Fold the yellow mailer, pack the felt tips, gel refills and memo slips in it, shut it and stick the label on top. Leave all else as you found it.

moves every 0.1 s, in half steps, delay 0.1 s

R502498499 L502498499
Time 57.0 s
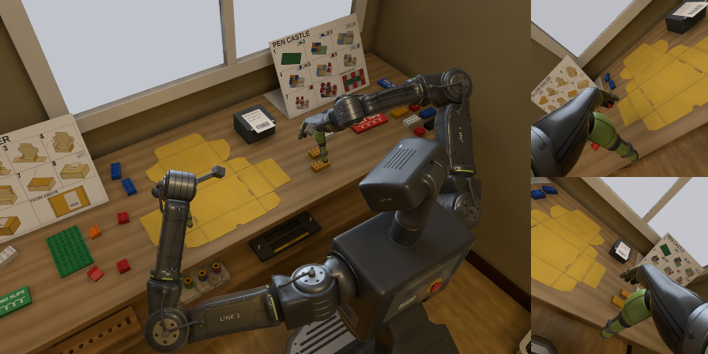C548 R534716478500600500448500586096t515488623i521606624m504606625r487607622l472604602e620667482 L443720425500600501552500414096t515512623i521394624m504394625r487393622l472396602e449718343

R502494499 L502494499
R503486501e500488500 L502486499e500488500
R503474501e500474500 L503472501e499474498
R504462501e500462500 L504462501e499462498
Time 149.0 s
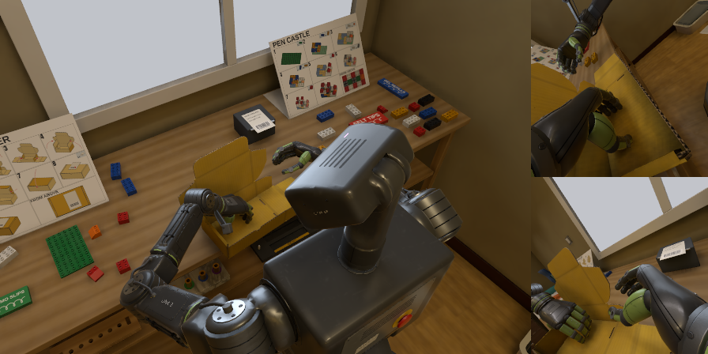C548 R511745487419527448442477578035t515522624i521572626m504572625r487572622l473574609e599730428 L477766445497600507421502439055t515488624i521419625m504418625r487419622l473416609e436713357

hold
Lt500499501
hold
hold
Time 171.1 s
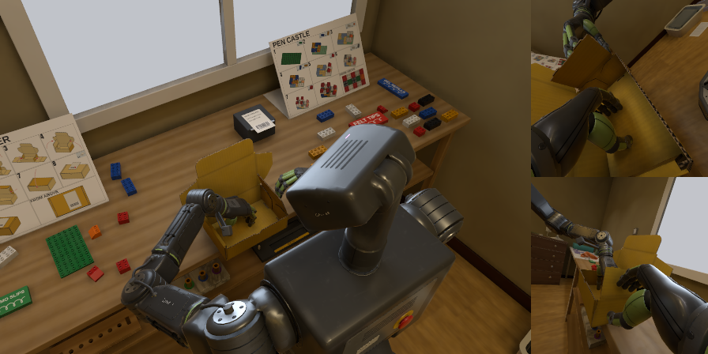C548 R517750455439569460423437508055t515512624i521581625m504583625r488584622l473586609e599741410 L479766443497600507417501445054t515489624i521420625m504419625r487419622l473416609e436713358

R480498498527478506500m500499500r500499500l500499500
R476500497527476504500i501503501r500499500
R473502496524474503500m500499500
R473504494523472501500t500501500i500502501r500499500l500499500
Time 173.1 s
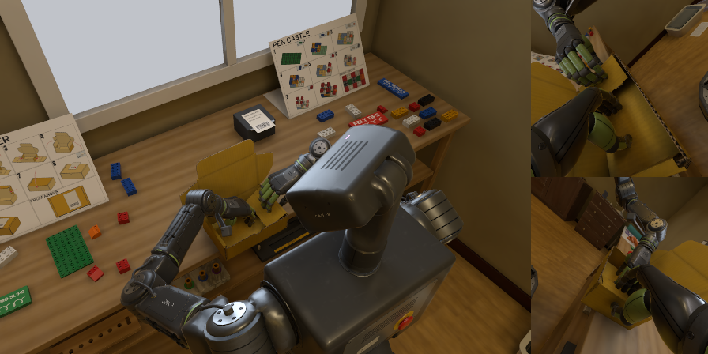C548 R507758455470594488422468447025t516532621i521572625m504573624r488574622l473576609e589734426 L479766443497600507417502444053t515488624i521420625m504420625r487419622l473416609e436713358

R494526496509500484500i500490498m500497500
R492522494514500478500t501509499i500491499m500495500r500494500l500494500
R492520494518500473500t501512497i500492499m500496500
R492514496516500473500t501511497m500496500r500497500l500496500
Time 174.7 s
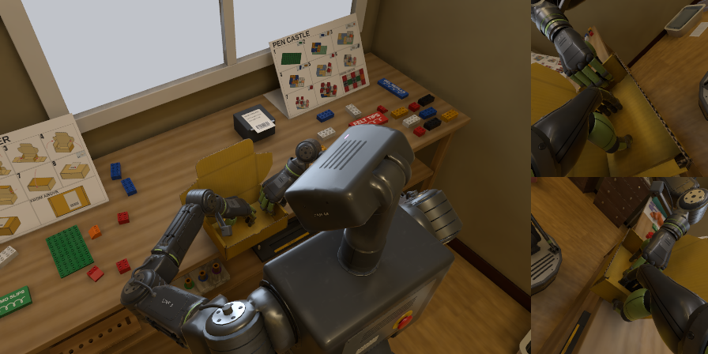C548 R508763457495600505417499444008t516539622i521562624m504562624r487563621l473562609e588731429 L479766443497600507417502445054t515488624i521420625m504419625r487419622l473416609e436713358

hold
Rt503526487i499483494m501491497r500497499l500497499
Rt503527486i499481493
Rt503528484m501490496
Rt503530484i498480492m500489496
hold
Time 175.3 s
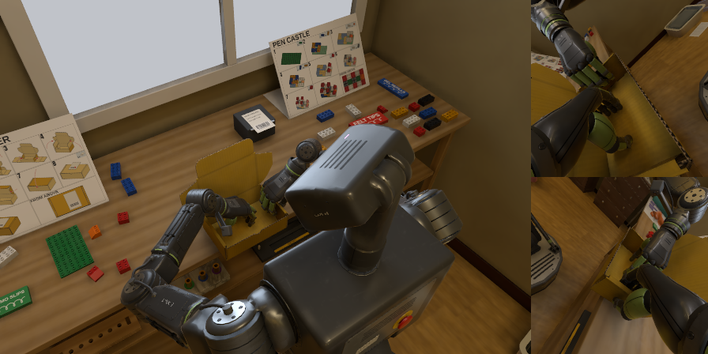C548 R509763457495600505417499444003t516541622i524559625m504560624r488561621l473560609e588731429 L479766443497600507417502445054t516488624i521420625m504419625r487419622l473416609e436713358

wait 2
R502506499
R502510499t502528485i495482492l501499500
Rt501525488i496484493m501491496r500498500
R502510499t501520491i497486495m501492497r500499500
Rt501514495i500490497m501494498l501499500
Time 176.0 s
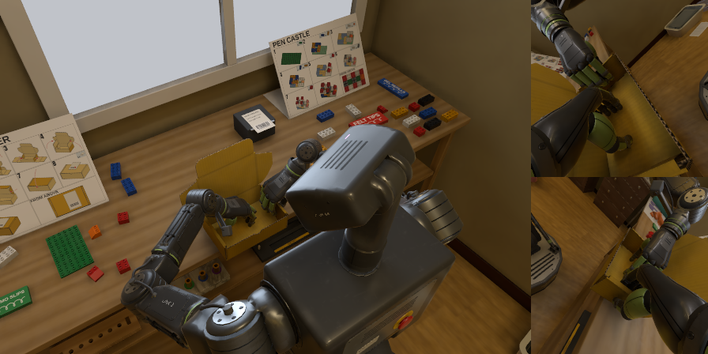C548 R509763457495600505417499444003t516541622i521559625m503559624r488561621l473560609e588731429 L479766443497600507417502445054t515488624i521420625m504419625r487419622l473416609e436713358

Rt500509497i499493498m500496499
Rt500503499i500498499m500499499r500499500l500500499
R501508502t500500499i500501500m500501500r500501500l500501500
Rt500498500i500503500m500503500r500504500l500504500
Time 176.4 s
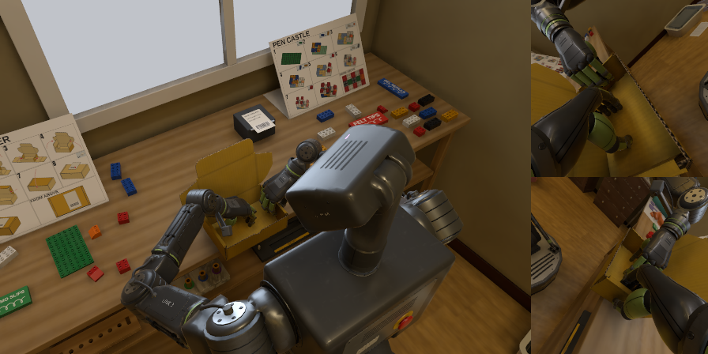C548 R509763457495600505417499444005t516540622i521559625m504560625r488561621l473560609e588731429 L479766443497600507417502445054t515488624i521420625m504419625r487419622l473416609e436713358

Rr500503500
hold
Rt500497500i500502500m500503500l500503500
R499496498i500503500
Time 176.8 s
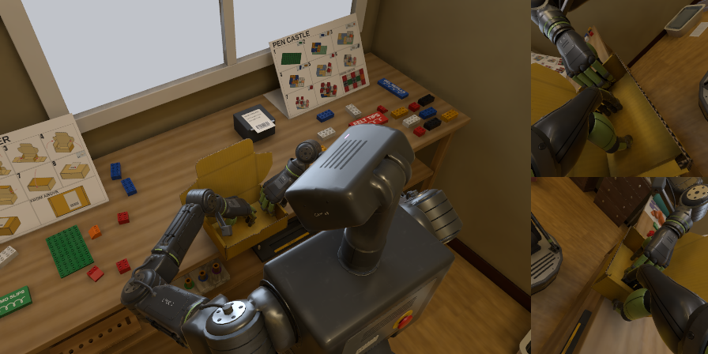C548 R509765457496600505417499444010t515538622i521563625m504563625r488564621l473564609e588731429 L479766443497600507417502445054t516488624i521420625m504419625r487419622l473416609e436713358

Ri500502500m500501500
Rt500496501i500500499r500501500l500502500
R499492498t500493501i500502500m500502500r500504500l500504500
R502468499t500492501
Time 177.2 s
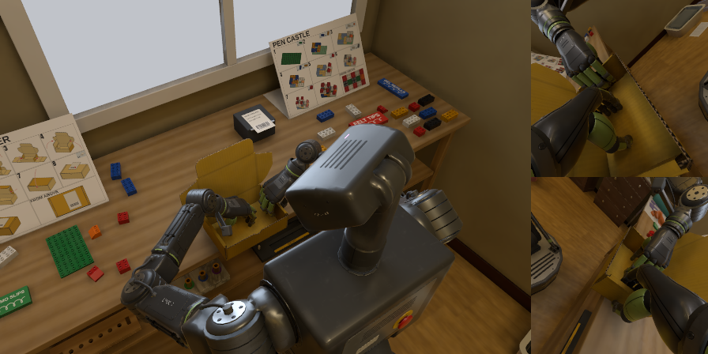C548 R509764457496600505417499444015t515535623i521565625m504565625r488564621l473567609e588731429 L479766443497600507417502445054t516488624i521420625m504419625r487419622l473416609e436713358

R502440499t500492501i500504500m500504500r500505501l499504500
R502426499i500503500
R503428501499498498500t500496501i500503501m500503501r500503500l500503500
R510444518494498494500i500502501
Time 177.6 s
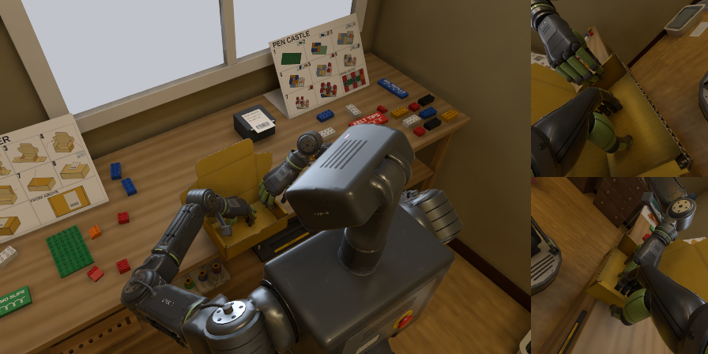C548 R509754457495600505417499444028t515526624i521568625m504569625r487569622l472571609e587728432 L479766443497600507417502445054t516488624i521420625m504419625r487419622l473416609e436713358

R518464534489500491500r500501500l500501500
R515488527490500495500
R507508508
R501518497
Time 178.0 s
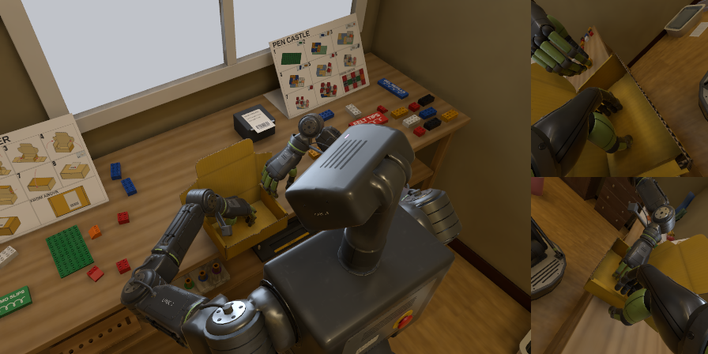C548 R512746462499600499417499444032t515523625i521570626m504570626r487571622l472573609e585723437 L479766443497600507417501445054t516488624i521420625m504419625r487419622l473416609e436713358

R499520498
R497520499
R499518498
R499510498
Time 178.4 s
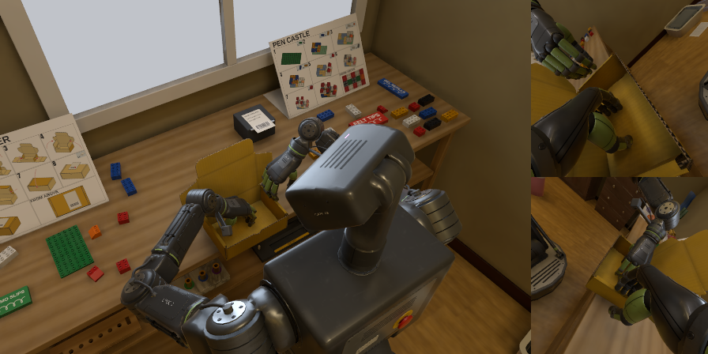C548 R512750462499600499417499444032t515523625i521570626m504570626r487571622l472573609e586725436 L479766443497600507417502445054t516488624i521420625m504419625r487419622l473416609e436713358

hold
hold
hold
R502478499i499501500
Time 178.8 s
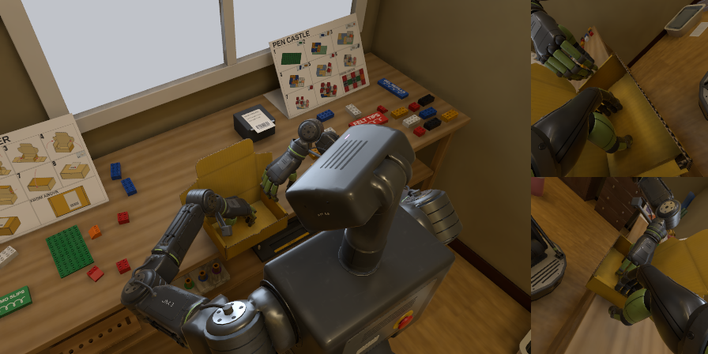C548 R512751462499600499417498444032t515523625i521569625m504570626r487571622l472573609e586725436 L479766443497600507417502445054t515488624i521420625m504419625r487419622l473416609e436713358

R503454501499504498500t500501500m500499500r500499500l500499500
R509456508494514500500i500499500
R518478511485524501500
R522490514480528503500
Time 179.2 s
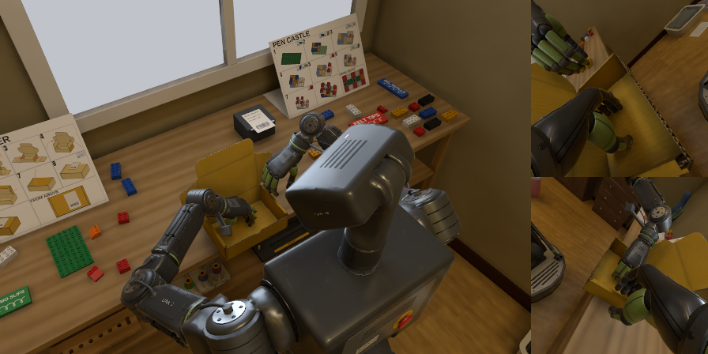C548 R512744463499600497415498447031t515524625i521570625m504570626r487570622l472572609e586723438 L479766443497600507417502445054t516488624i521420625m504419625r487419622l473416609e436713358

R518490517480530503500
R517490520480530503500
R515492520480530503500
R513492521480530503500
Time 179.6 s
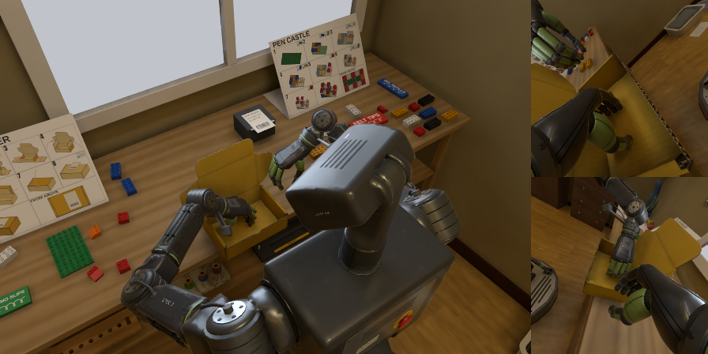C548 R517742466495598483406490468030t515524625i521569626m504569626r487570622l472572609e589724436 L479766443497600507417502445054t516488624i521420625m504419625r487419622l473416609e436713358

R511490522480530503500
R511492522480530503500
R509492522480530503500
R506492523480530503500
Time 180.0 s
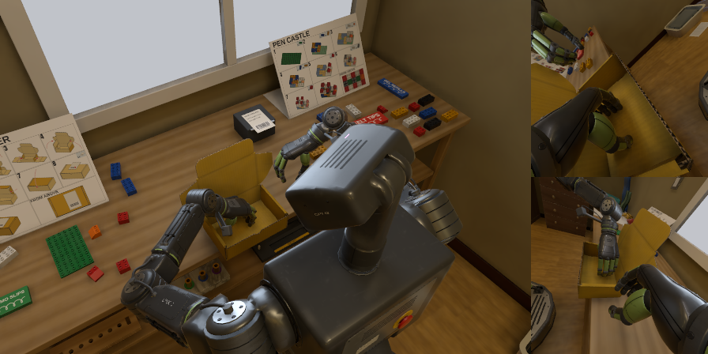C548 R519741470488594469401485492030t515524625i521569626m504569626r487570622l472572609e592724435 L479766443497600507417502445054t516488624i521420625m504419625r487419622l473416609e436713358

R504492524480528503500
R502490525480528503500
R500492525480530503500
R497492524480530503500
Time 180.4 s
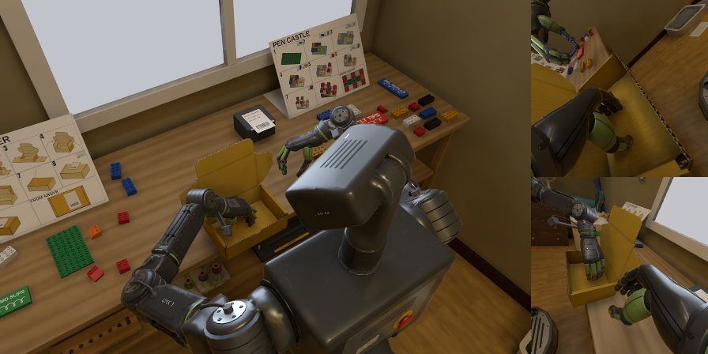C548 R520739475478588459403483516030t515524625i521569626m504569626r487570622l472572609e593725435 L479766443497600507417502445054t516488624i521420625m504419625r487419622l473416609e436713358

R497494524480530503500
R496492525480530503500
R493492523480528504500
R489492523480528504500
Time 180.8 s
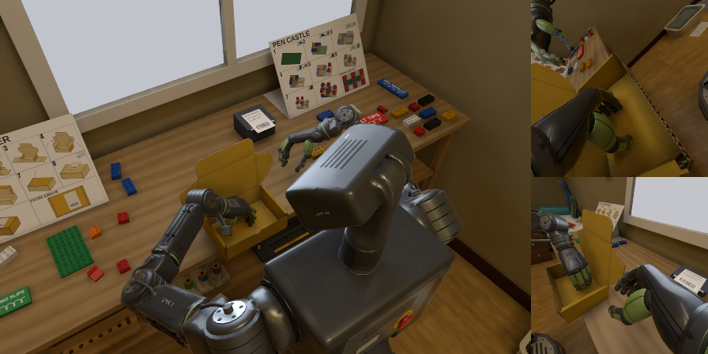C548 R519738481466581452409486540030t515524625i521569626m504569626r487570622l472572609e592725434 L479766443497600507417501445054t516489624i521420625m504419625r487419622l473416609e436713358

R486494522478530503500
R484494522478530503500
R484494522480530503500
R482494523480528503500
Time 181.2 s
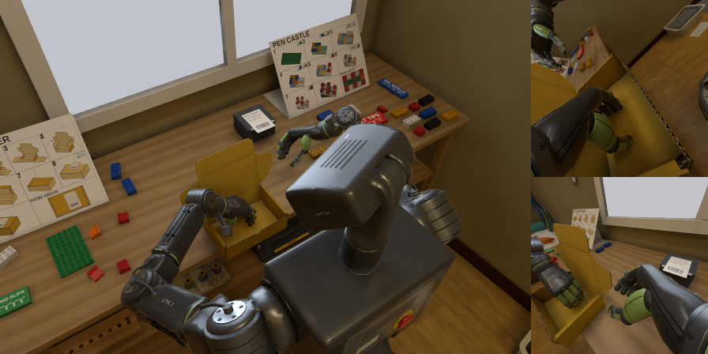C548 R516736486453572448421492561030t515524625i521569626m504569626r487570622l472572609e591726434 L479766443497600507417502445054t516489624i521420625m504419625r487419622l473416609e436713358

R478494518480526504500e481510494
R470494499488518502500
R465498478
R475498464
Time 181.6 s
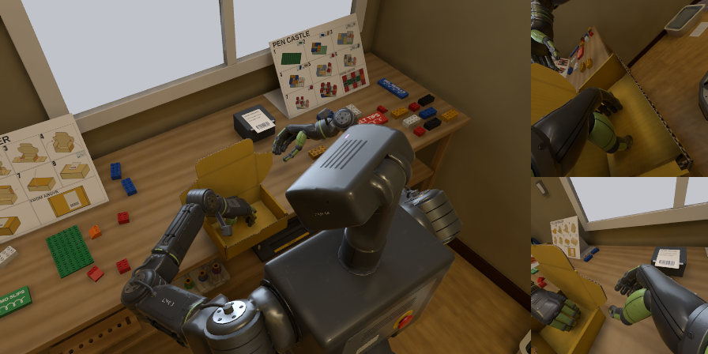C548 R511735489442564449433499575030t515524625i521569626m504569626r487570622l472572609e588728432 L479766444497600507417501445054t516489624i521420625m504419625r487419622l473416609e436713358

R494498458
R513498456500502500500
R523498456500506500500
R527500455500508500500
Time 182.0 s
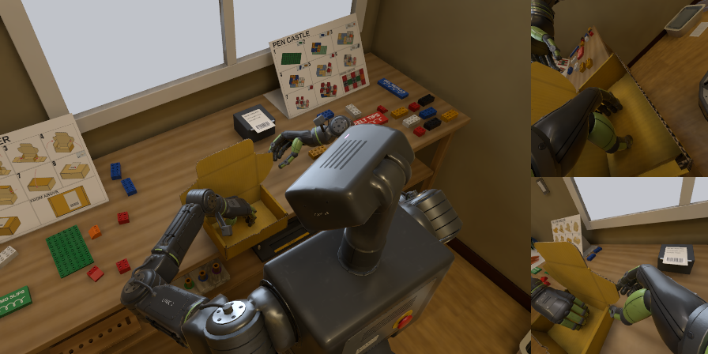C548 R509735481442564450434499575030t515524625i521570626m504569626r487570622l472572609e590732428 L479766443497600507417502445054t516488624i521420625m504419625r487419622l473416609e436713358

R524500452500510500500
R516500448500514500500
R508500447500518500500i500498499
R497498446498518501500i500497499
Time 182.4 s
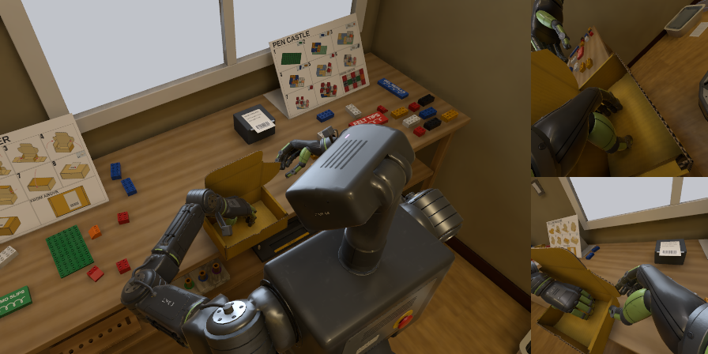C548 R514735472438564456441499581031t515524625i521571626m504569626r487570622l472572609e598737418 L479766443497600507417502445054t516489624i521420625m504419625r487419622l473416609e436713358

R486498446498518501500i500496499
R473498452500520500500
R463500458500524500500i500496499e468526449
R453500467500528500500
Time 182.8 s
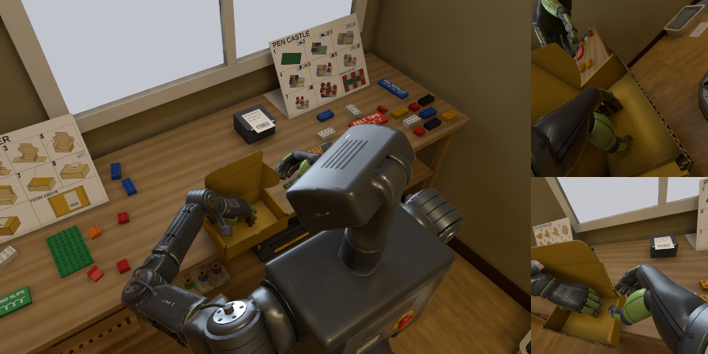C548 R512735462432564465454499589031t515524625i521571625m504569626r487570622l472572609e599743407 L479766443497600507417502445054t515489624i521420625m504419625r487419622l473416609e436713358

R450500477500530500500i500497500
R447500486500532500500e449516466
R449500492500530500500e456510481
R465498497500518500500i501500500e472504492
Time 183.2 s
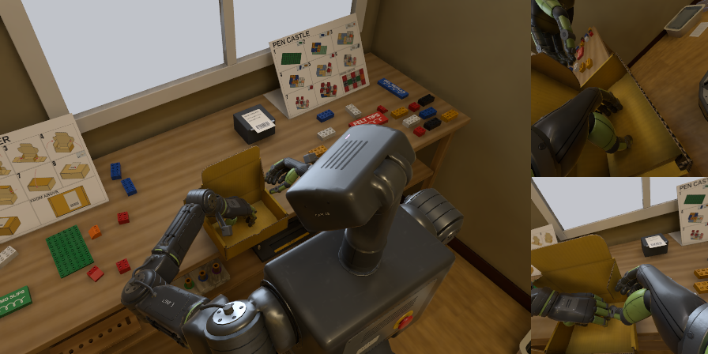C548 R502735457425564482476499597029t515524625i521567625m504569626r487570622l472572609e589747397 L479766443497600507417502445054t515488624i521420625m504419625r487419622l473416609e436713358

R489498499500504500500
R521500493500486500500
R545500483500474500500i500502501
R560500478500468500500i500503501
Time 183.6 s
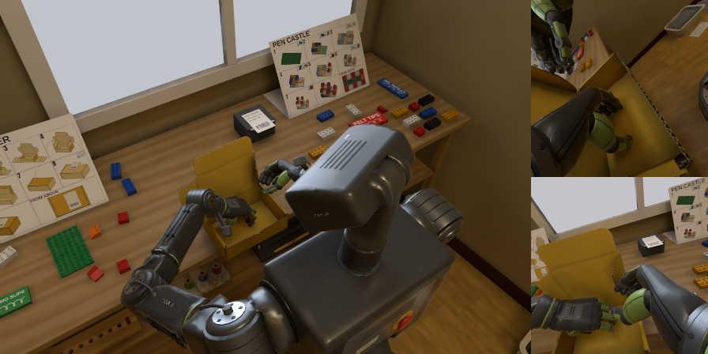C548 R500735456425564485480499598029t515524625i521566625m504569626r487570622l472572609e589747397 L479766443498600507417502445054t515488624i521420625m504419625r487419622l473416609e436713358

R562500477500470500500
R539498485500482500500
hold
hold
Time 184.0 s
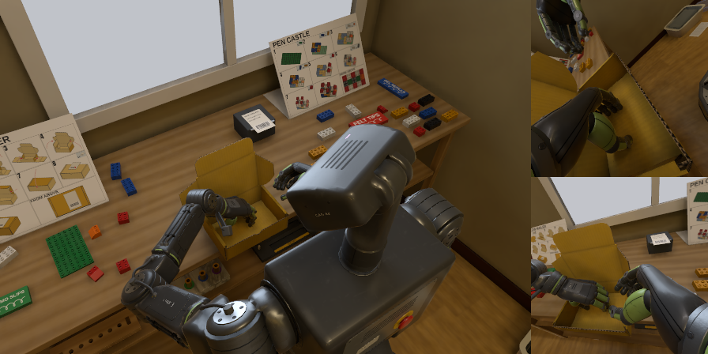C548 R511735451429564471461499592030t515524625i521569626m504569626r487570622l472572609e604743399 L479766443497600507417501445054t515488624i521420625m504419625r487419622l473416609e436713358

hold
R482462508507496496500t500498500i500502500m500502500r500502500l500502500
R463424516515492493500
R455408523516490492500
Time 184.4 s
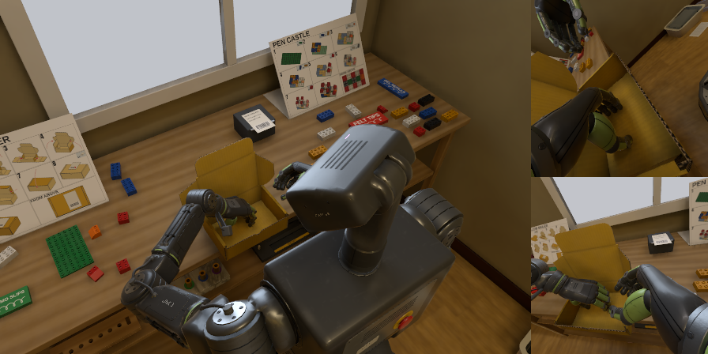C548 R510732452430565471460498592031t515524625i521570626m504570626r487570622l472572609e603743403 L479766443497600507417501445054t515488624i521420625m504419625r487419622l473416609e436713358

R455410523514490491500
R458410525514492491500
R458410525514492491500
R454412528514492491500
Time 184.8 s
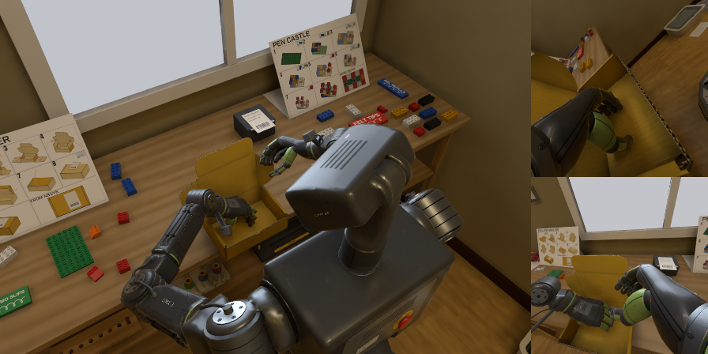C548 R501713457436573474453490588034t515522625i521571626m504571626r487572622l472574609e590735423 L479766443497600507417502445054t515488624i521420625m504419625r487419622l473416609e436713358

R451416529512492492500
R441426532510492492500
R434446535508492491500
R429490532502494493500
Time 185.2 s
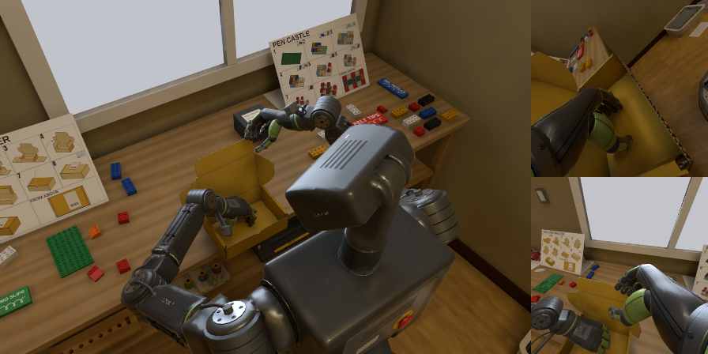C548 R490696464443579477447486584034t515522625i521571626m504571626r487572622l472574609e576721439 L479766443497600507417502445054t515488624i521420625m504419625r487419622l473416609e436713358

R433532527498498494500t500503500i500498500m500499500r500498500l500498500
R458544514t500502500m500498500
R487534504m500499500r500496500l500496500
R500530500t500506499i500496499m500498499
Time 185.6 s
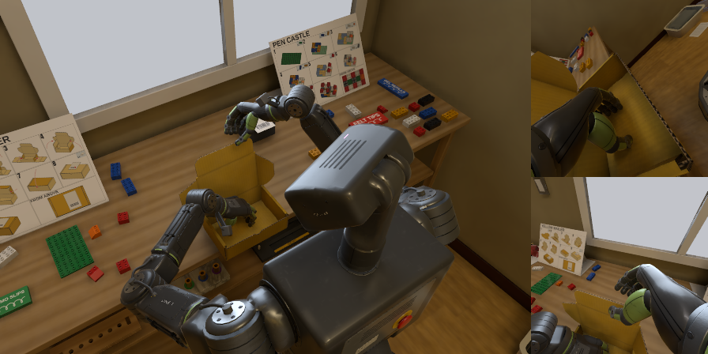C548 R477699470448582475444489582031t515524625i521570626m504570626r487571622l472572609e566716441 L479766443498600507417502445054t516488624i521420625m504419625r487419622l473416609e436713358

R502530499t500504500i500496500m500496500r500496500l500496500
R500528500t501509498i499495499m500497499
R499526498t500501500i500499500m500497500
R499514498t500508498i500496499m500498499
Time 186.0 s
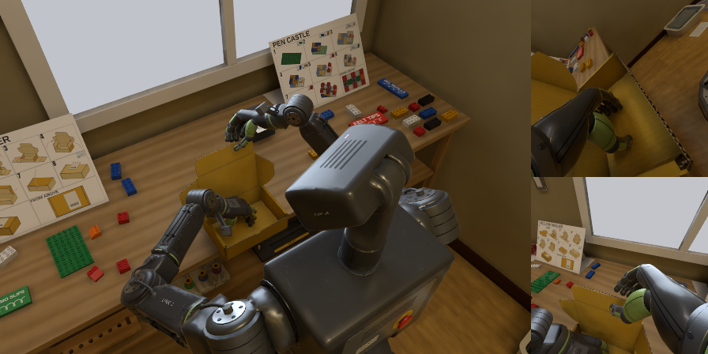C548 R477705470447581476444489582022t515529624i521565625m504567625r487566622l472568609e568720439 L479766443497600507417502445054t515488624i521420625m504419625r487419622l473416609e436713358

Rt499497501i500501501m500501501
R502500499m500500501
Rt500500501i500496500m500496500r500495500l500495500
Ri500494500m500494500
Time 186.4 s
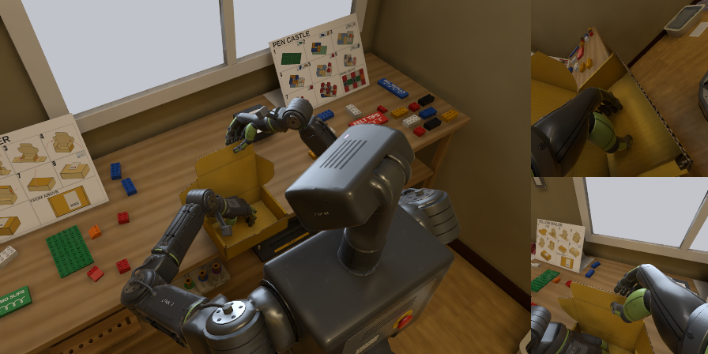C548 R477707470447581476444489582020t515530624i521565626m504566626r488566622l472568609e569721438 L479766443497600507417502445054t515488624i521420625m504419625r487419622l473416609e436713358

Rt500504500i500494500m500494500r500495500l500495500
Rt500504500i500495500m500495500r500495500l501495500
Rt500504500i500494500m500494500r500495500l501495500
Rt500504500i500494500m500495500r500495500l500495500
